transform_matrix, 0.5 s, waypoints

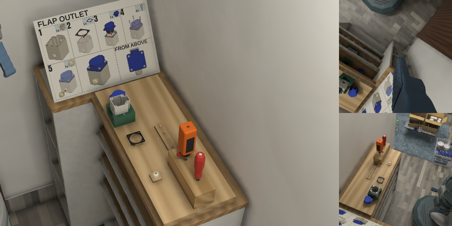R 367 260 360, 0 0 -100, 0 100 0, 90. Base. Camera -163 -954 1503, 50 46 -74, 71 -70 4
matrix: -1.000 0.000 -0.001 0.367 0.000 1.000 -0.001 0.260 0.001 -0.001 -1.000 0.360; gripper: 0.090
base: 0.000 0.000 0.000

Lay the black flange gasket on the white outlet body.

matrix: -1.000 0.000 0.002 0.363 0.000 1.000 -0.003 0.261 -0.002 -0.003 -1.000 0.361
base: 0.024 -0.007 -0.028
